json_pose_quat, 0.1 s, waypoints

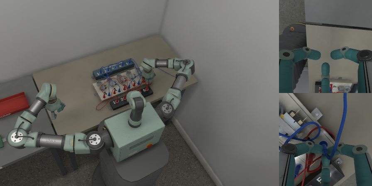R 465 -407 49, 9 -24 -97, -94 -34 0, 7, tips 0 -15 133, 8 8 131, -6 4 129. L 393 328 187, 0 0 -100, 81 58 0, 24, tips 0 20 133, 17 -10 132, -17 -10 133. Base. Camera -447 385 1540, 45 -36 -81, -49 -86 11
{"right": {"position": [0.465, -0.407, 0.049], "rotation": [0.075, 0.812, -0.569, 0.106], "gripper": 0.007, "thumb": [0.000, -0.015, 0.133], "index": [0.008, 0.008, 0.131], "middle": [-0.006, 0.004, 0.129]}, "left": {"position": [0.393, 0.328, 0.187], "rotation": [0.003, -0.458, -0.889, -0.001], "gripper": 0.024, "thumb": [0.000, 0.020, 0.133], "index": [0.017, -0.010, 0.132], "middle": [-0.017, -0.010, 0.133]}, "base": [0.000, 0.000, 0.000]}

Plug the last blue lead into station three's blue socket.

{"right": {"position": [0.469, -0.407, 0.048], "rotation": [0.006, 0.820, -0.572, 0.011], "gripper": 0.000, "thumb": [0.000, -0.008, 0.129], "index": [0.003, 0.001, 0.127], "middle": [-0.005, 0.003, 0.128]}, "left": {"rotation": [0.000, -0.458, -0.889, -0.002], "index": [0.017, -0.010, 0.133], "middle": [-0.018, -0.010, 0.133]}}
